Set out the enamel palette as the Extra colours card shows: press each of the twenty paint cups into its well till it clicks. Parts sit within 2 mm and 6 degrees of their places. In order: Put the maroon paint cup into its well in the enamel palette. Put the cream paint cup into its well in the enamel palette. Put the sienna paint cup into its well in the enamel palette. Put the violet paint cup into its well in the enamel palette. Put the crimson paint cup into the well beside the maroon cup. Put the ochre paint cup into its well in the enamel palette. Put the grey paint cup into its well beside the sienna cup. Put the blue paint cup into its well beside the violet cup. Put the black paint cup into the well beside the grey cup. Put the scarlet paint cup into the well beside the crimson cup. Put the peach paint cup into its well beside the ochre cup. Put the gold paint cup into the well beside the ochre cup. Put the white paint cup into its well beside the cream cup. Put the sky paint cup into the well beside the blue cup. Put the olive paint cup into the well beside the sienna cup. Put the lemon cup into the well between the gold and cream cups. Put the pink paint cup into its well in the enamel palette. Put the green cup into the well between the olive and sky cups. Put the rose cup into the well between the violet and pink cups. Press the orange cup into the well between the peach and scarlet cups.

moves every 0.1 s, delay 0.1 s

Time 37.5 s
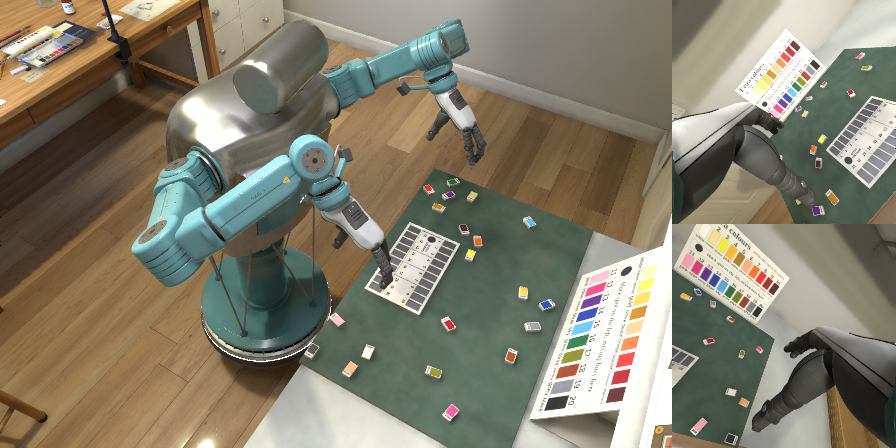C548 R514695403500600500573500431096t515488623i521606624m504606625e433676394 L570704490500600500427500569096t515512623i521394624m504394625e576685570

hold
R500501500
L500501500
Re498497500 Le499497502
Le498494504
R500500500e496492501 L500500500e497492505
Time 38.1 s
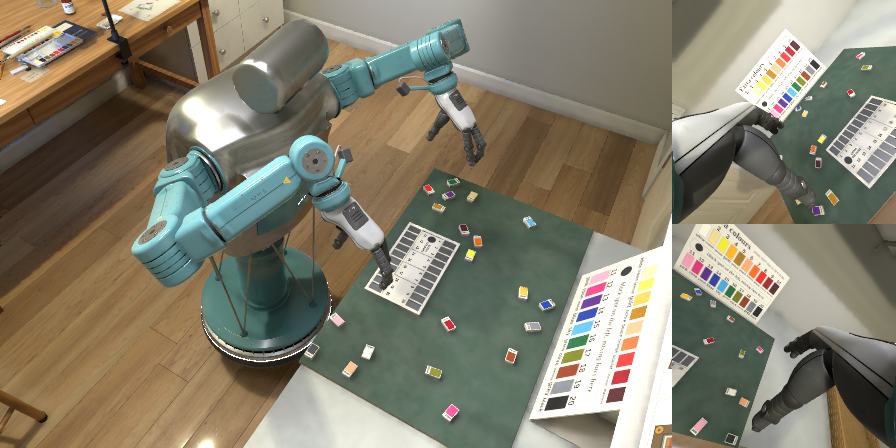C548 R514696402500600500573500431096t515488623i521606624m504606625e433676394 L570704490500600500427500569096t515512623i521394624m504394625e576684570

Re496493501 Le497492505
Re495491502 Le497490505
Re495490502 Le496488506
Re494488502 L499501500e496487506
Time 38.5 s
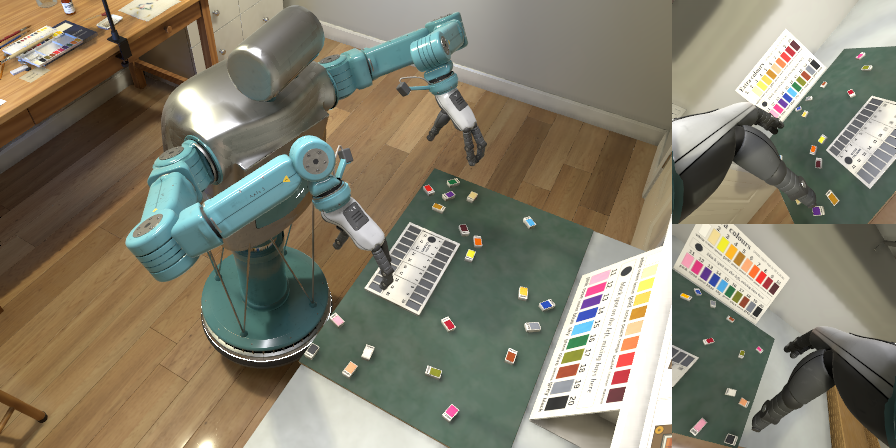C548 R514696402500600500573500431096t515488623i521606624m504606625e431673395 L570704489500600500427500569096t515512623i521394624m504394625e575681572

Re494487502 Le496487506
Re494487502 L500501500e496486506
Re494487502 Le495485506
Re495487503 Le496485506
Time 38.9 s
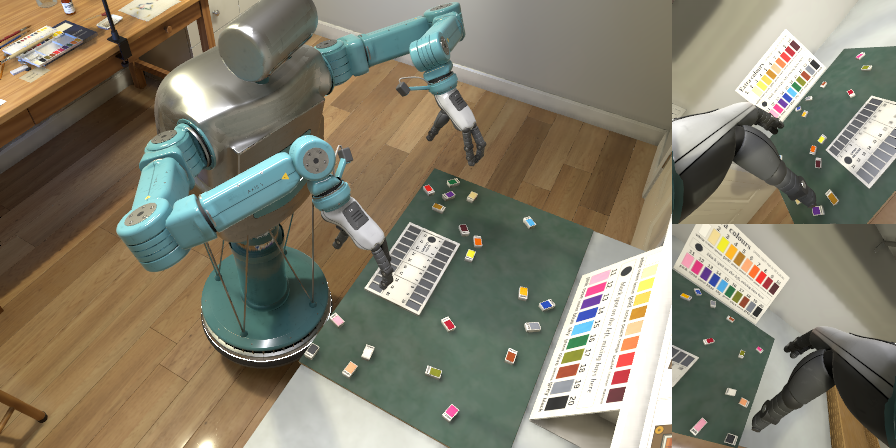C548 R514695403500600500573500431096t515488623i521606624m504606625e429667396 L570704489500600500427500569096t515512623i521394624m504394625e573675574

Re495488502 Le496487505
Re497489502 Le497488504
Re497490502 Le496489504
Re497490502 L500499501e496488503
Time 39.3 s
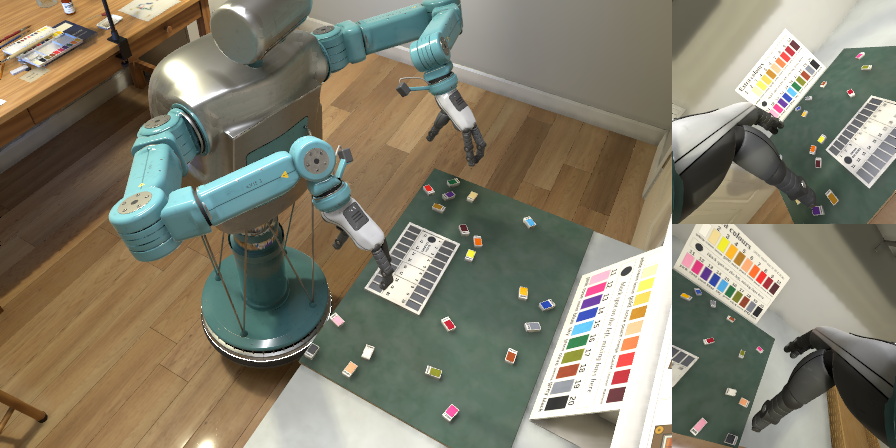C548 R514696402500600500573500431096t515488623i521606624m504606625e427662397 L570704489500600500427500569096t515512623i521394624m504394625e572669576

Re496488503 L500499501e496486503
R500499500e496489502 Le497488503
Re498491502 Le498492502
Re498495501 Le499495501
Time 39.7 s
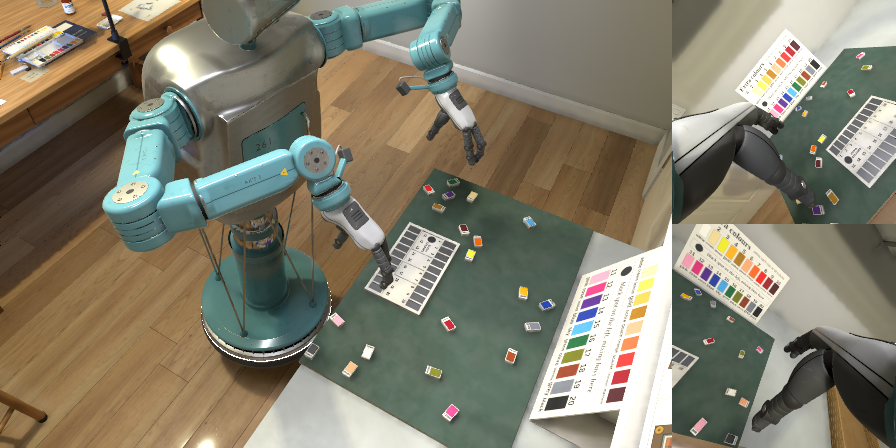C548 R514695403500600500573500431096t515488623i521606624m504606625e426657398 L570704490500600500427500569096t515512623i521394624m504394625e570664578

R500498500e499495501 L500498499e499494501
hold
hold
hold
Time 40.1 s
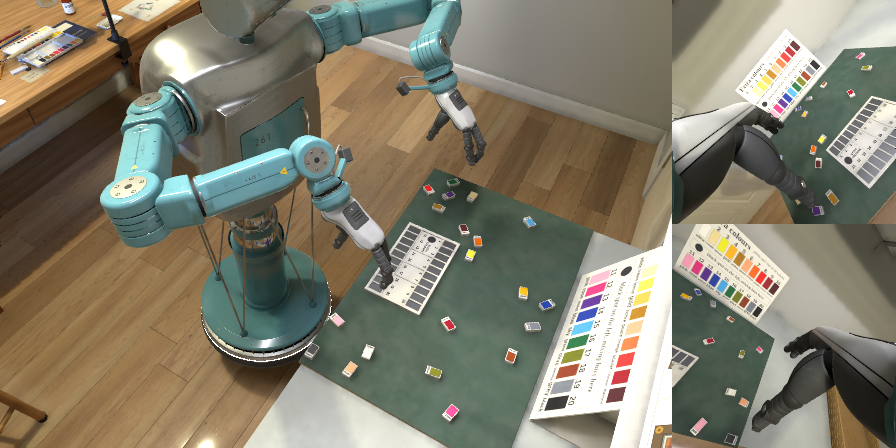C548 R514695403500600500573500431096t515488623i521606624m504606625e426656399 L570704489500600500427500569096t515512623i521394624m504394625e570662578

R500500500
hold
hold
B501499503
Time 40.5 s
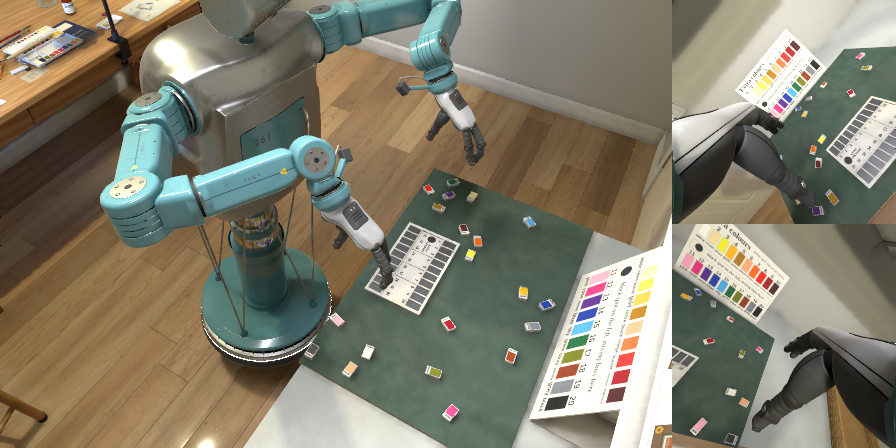C548 R514695403500600500573500431096t515488623i521606624m504606625e425656399 L570704490500600500427500569096t515512623i521394624m504394625e570662578

B503498511
B507495523
B511492535
B514490546
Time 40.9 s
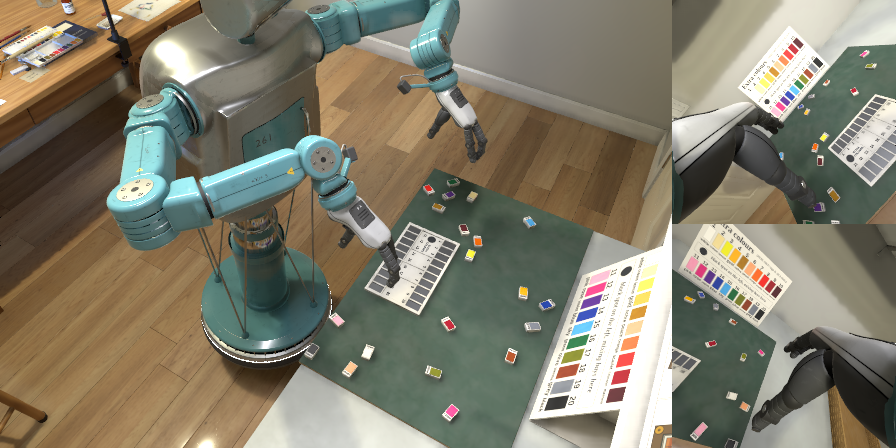C548 R518695404500600500575500434096t515488623i521606624m504606625e430656396 L571704492500600500425500566096t515512623i521394624m504394625e569662581

B517489555
B519487563
B521486569
B522485573
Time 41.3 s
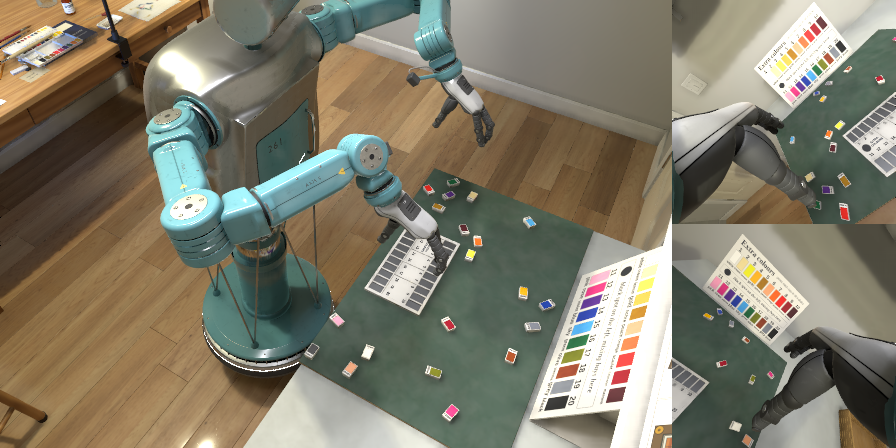C548 R540695409500600500585500447096t515488623i521606624m504606625e454656387 L577704505500600500415500553096t515512623i521394624m504394625e560662592

B523484575
B523484575
B523485573
B522486570
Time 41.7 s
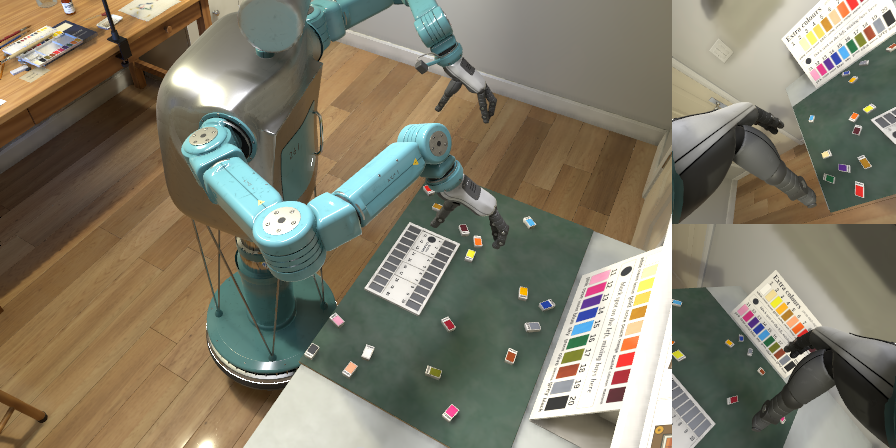C548 R567695422500600500595500468096t515488623i521606624m504606625e489656382 L582704524500600500405500532096t515512623i521394624m504394625e546662605

B520487565
B517488557
B514490548
B511492538
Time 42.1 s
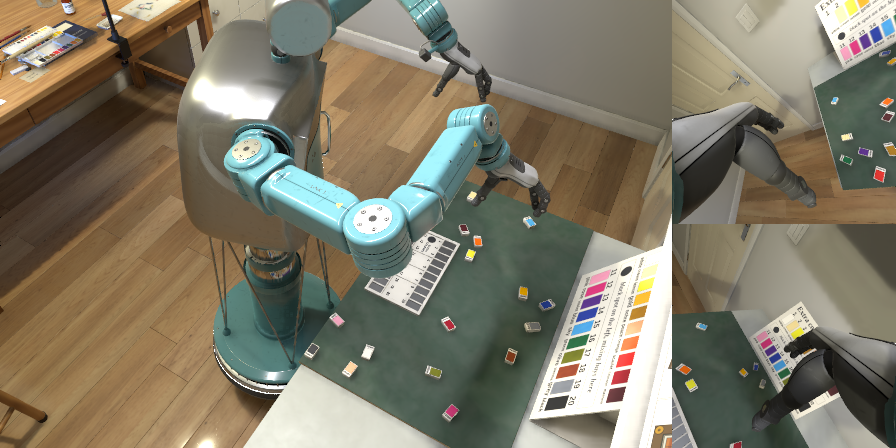C548 R587695437500600500599500485096t515488623i521606624m504606625e520656383 L583704540500600500401500515096t515512623i521394624m504394625e531662614

B508495526
B504497514
hold
L499500500
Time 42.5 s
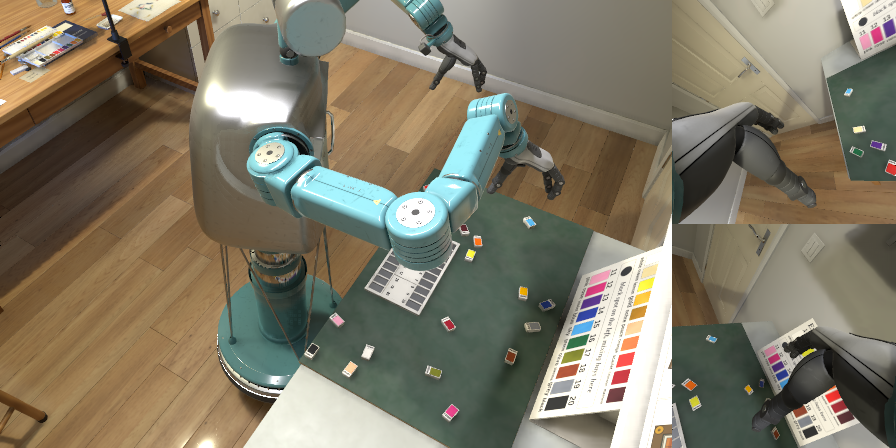C548 R597695447500600500600500496096t515488623i521606624m504606625e533656386 L582704550500600500400500504096t515512623i521394624m504394625e524662616

hold
hold
hold
hold
